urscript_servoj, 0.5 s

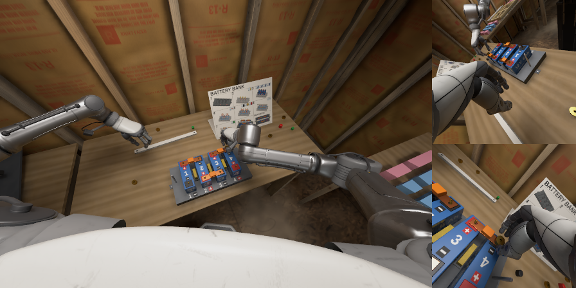R joints 43 36 -73 115 20 -66 56, 547 -13 139, 0 -1 -100, 83 56 -1, 28, tips 15 28 134, 26 73 135, 7 73 136, -11 43 71. L joints 21 77 -32 109 110 -65 -67, 485 400 193, 0 0 -100, -3 100 0, 28, tips 15 -28 135, 26 -73 135, 6 -72 135, -11 -43 71. Torso joints 923. Base. Head 5 55. Camera 127 8 761, 57 5 -82, 9 -100 0
servoj([0.7527, 0.6232, -1.2755, 2.0040, 0.3489, -1.1589, 0.9791]) # right
rq_move(185) # right
set_thumb([0.015, 0.028, 0.134]) # right
set_index([0.026, 0.073, 0.135]) # right
set_middle([0.007, 0.073, 0.136]) # right
set_ring([-0.011, 0.043, 0.071]) # right
servoj([0.3616, 1.3496, -0.5536, 1.8986, 1.9173, -1.1316, -1.1699]) # left
rq_move(185) # left
set_thumb([0.015, -0.028, 0.135]) # left
set_index([0.026, -0.073, 0.135]) # left
set_middle([0.006, -0.072, 0.135]) # left
set_ring([-0.011, -0.043, 0.071]) # left
set_torso([0.923])
set_base([0.000, 0.000, 0.0000])
set_head([0.0929, 0.9615])

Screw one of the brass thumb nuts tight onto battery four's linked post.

servoj([1.1803, 0.7441, -1.5855, 1.8661, 1.3540, -0.5699, -0.2131]) # right
set_thumb([0.014, 0.028, 0.134]) # right
set_middle([0.007, 0.073, 0.135]) # right
servoj([0.3602, 1.3519, -0.5518, 1.8987, 1.9196, -1.1317, -1.1719]) # left
rq_move(184) # left
set_thumb([0.015, -0.028, 0.134]) # left
set_head([0.0949, 0.9615])
